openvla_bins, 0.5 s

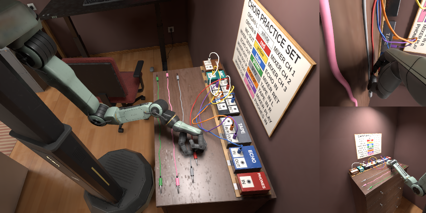R 155 215 836, 16 98 -12, 99 -17 -5, 0, tips 21 43 128, 25 70 130, 8 52 86, -14 49 76. Base. Camera 797, -12 -64 -76

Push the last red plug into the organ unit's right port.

128 128 128 128 128 128 0 128 128 128 128 128 128 128 128 123 128 129 125 128 128 128
